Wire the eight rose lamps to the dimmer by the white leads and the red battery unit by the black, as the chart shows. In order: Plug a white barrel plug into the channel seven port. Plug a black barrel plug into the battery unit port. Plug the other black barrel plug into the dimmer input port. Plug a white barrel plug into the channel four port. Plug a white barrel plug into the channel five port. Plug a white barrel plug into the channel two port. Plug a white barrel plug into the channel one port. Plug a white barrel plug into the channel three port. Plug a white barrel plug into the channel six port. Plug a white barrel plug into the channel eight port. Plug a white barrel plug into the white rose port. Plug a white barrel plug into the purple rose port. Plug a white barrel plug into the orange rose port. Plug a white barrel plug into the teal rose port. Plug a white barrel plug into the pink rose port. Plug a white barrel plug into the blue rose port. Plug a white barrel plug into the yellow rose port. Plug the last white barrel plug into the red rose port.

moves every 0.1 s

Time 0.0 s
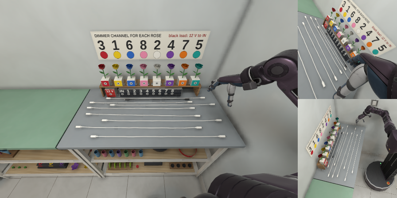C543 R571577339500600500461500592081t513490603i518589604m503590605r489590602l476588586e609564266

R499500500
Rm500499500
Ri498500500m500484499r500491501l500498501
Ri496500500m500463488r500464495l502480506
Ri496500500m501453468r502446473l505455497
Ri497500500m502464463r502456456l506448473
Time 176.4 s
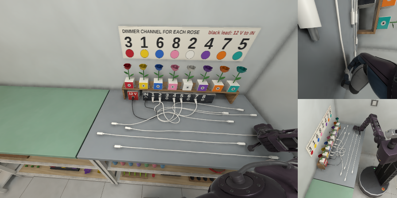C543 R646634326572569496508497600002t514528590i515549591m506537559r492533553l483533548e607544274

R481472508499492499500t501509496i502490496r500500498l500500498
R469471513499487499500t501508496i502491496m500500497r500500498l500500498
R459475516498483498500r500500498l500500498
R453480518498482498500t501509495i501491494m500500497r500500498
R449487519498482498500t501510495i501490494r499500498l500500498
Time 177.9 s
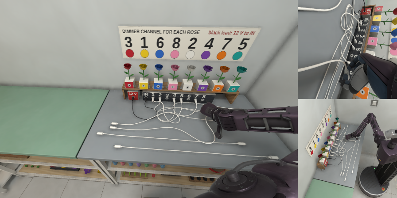C543 R578619353558565549429511570003t515527591i515548592m506538553r492536547l482535543e605542280

R447501518498481498500t501507497i501494497
R447502518498480498500t501508496i501493496
R448503518498481498500t501510495i502491495l500500499
R448503518498481498500t501511495
R449504519498481498500i502490494m500500499
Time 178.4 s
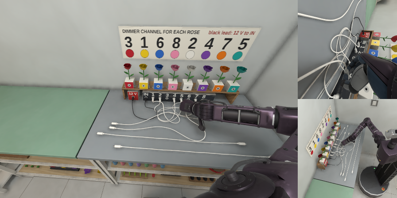C543 R552620362542566562411516543003t515528591i516548592m506538553r492536548l481535543e602560288

R450506522498480498500
R454509526498480498500
R462513531498481498500
R472517534498483498500
R484515532499487499500
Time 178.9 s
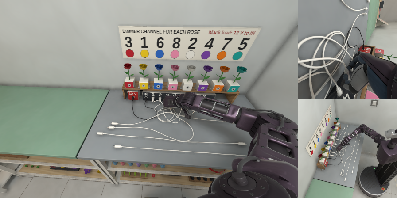C543 R531626377523568570403520512003t515528591i515548592m506538552r492536548l481535543e590577300

R492510525500492499500
R497504515
hold
Rt501509496i502491495r500500499
Rt500506497i501494497
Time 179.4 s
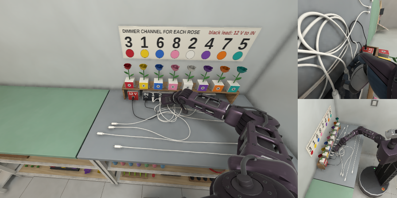C543 R529629384518568571402521505003t515528591i516548592m506538552r492536547l481535543e585579304

Rt500505498m500500501
Ri500495497r500500501l501500501
hold
R500500498m500500501
hold
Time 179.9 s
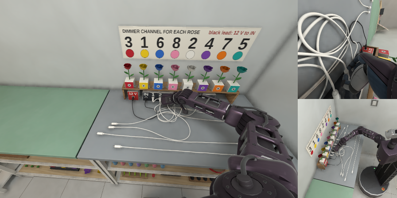C543 R529629384518568571402521505003t515527591i515548592m506538553r492536548l482535543e585579304

hold
R500499499
hold
hold
R500500501499500500500
R500501503
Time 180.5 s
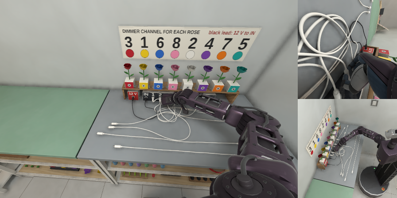C543 R529629384518568571402521505003t515527591i515548592m506538554r492536548l482535543e585579304

R499501504499500500500
R499500503
R499499502
R499499502
R500498502i501494497
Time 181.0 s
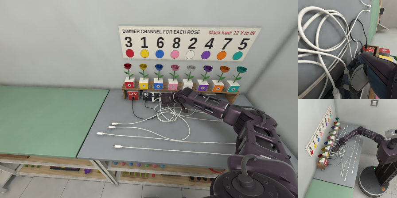C543 R529629386518569570402521504003t515527591i515548592m506538554r492536548l482535543e584579305

Rt500506497m500500499
R500498501t501507497i502493497r500500499
Rt501509496i502491496
Rt501510496i502490495l500500499
Rt501511495i501490494
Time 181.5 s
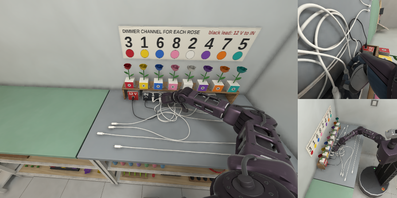C543 R529629386518569570402521504003t515528591i517547592m506538553r492536547l482535543e584579305

Rt501512494i500489493
hold
Rt501511495i498491494
hold
Rt502516491i499486490l500500501
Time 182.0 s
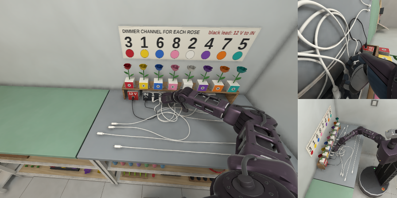C543 R529629386518569570402521505002t515528590i520547592m506538553r492536547l482535543e583579305

R497500499t503523485i500480484
R497500501t504524485i501479483
R498499504i504478482
R499498507t505524483
R500498508t504525483l500500499
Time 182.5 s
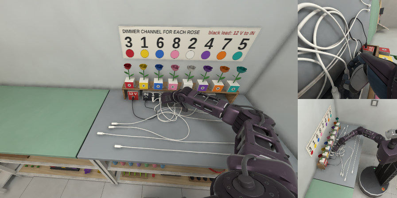C543 R529629387518569570402521504002t515528591i516547592m506538553r492536547l482535543e583580306

R500499509
R501499510
R502499510
hold
hold
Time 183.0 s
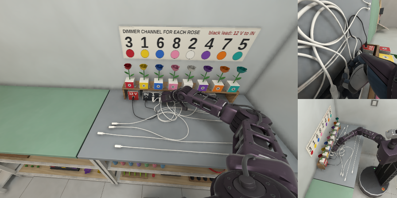C543 R529629389518569570402521504002t518529591i515548592m506538553r492536547l481535542e582580307

R501499505
hold
hold
R501499501
R500499497
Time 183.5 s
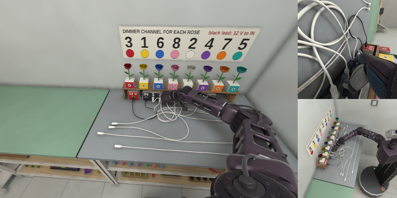C543 R529629389518569570402521504001t518529591i515548593m506538553r492536547l481535542e582580307

R500499497
Ri506477481
Rt501523484i506478482
R500499498i506477481
Rt501524482i506476480
Rt501522485i505478483l500500501
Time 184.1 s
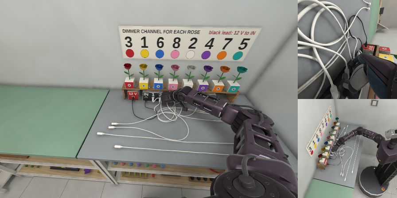C543 R529629388518569570402521504001t517529591i515548593m506538553r492536547l481535542e582580306

Rt499513493i503488491m500499504r500500501
Rt498500499i500502497m500500505r500498506l501498504
Rt498495501i500507499m500498507r500499505l501498506
Rt498494501i499507499m499499506
Rt498494500i499506499m499500504r500500502
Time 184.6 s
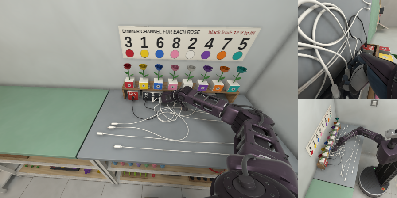C543 R529629388518569570402521504008t515525592i515553591m505536561r492535552l482533549e582580306

Rt499498499i499505499
Rt500500499r500500502l500500501
Ri499503501m500500501
Ri500501501r500500502
hold
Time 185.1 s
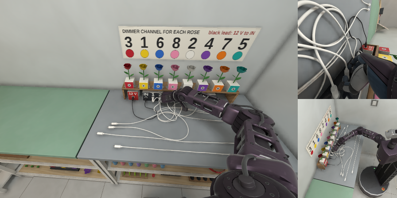C543 R529629388518569570402521504011t514524590i514557591m505536563r492534555l482533550e582580306

hold
R499496495i500499501
R498488486500501500500
R500482474501506500500
R506480464502512501500i500499500
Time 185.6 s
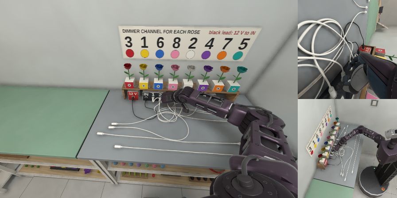C543 R529625382520569570402521507010t514524590i515556592m505536563r492534555l482533550e586577303

R513481460502517502500
R520484460502519502500
R526489464503520502500
R531493467503520502500
R534496470502520502500
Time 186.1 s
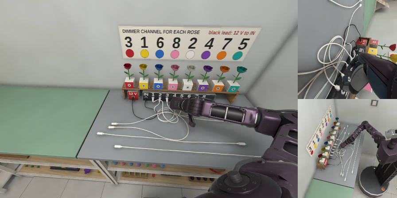C543 R540618364539567564409516538010t514524590i515556592m505536563r492534555l482533550e598568292

R536498472502520502500
R538500473502519502500
R539500474502520502500
R539500474502520502500
R538501474503520502500
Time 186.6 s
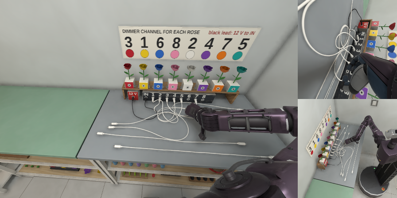C543 R560618350555566551426511566010t514524590i515556592m505536563r492534555l482533550e603551285

R538501475503520502500e503478488
R537501476502520502500
R536501477502520502500
R535501477502519501500
R536501476502520501500
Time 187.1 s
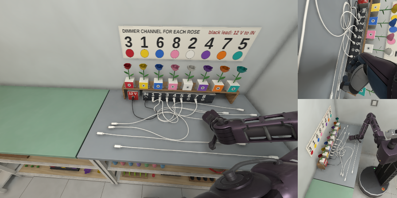C543 R581618336568566531455505589010t514524590i515556592m505536563r492534555l482533550e604540279

R536501476502520501500
R536503476502520502500
R535505477502519502500
R534508477503519502500
R533512477503519501500
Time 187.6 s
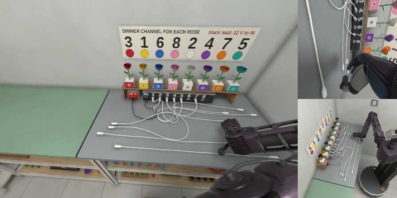C543 R599621323572568510487499599010t514524590i515556592m505536563r492534555l482533550e604535276

R531516478502519501500
R526518479501518501500
R518515485501513501500
R508508492501507500500
hold
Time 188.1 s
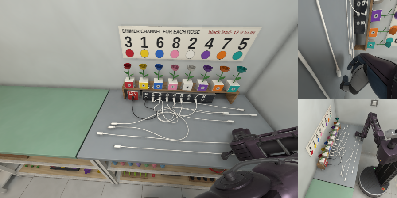C543 R609628315572569496509496600010t514524590i515556592m505536563r492534555l482533550e605538276

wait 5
R499499501
hold
hold
R499500500
hold
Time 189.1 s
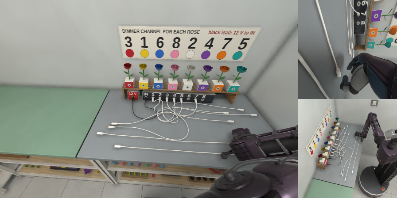C543 R609628316572569496509496600010t514524590i515556592m505536563r492534555l482533550e605538277

R499501500
R502509502500502500500
R505517503500504501500
R504519502
R501515501
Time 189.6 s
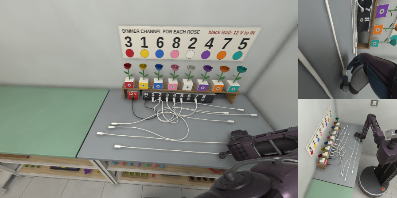C543 R611633316571570493513497599010t514524590i515556592m505536563r492534555l482533550e605543278

R499509500
hold
hold
R500501500t501504501i501494500
R500500500
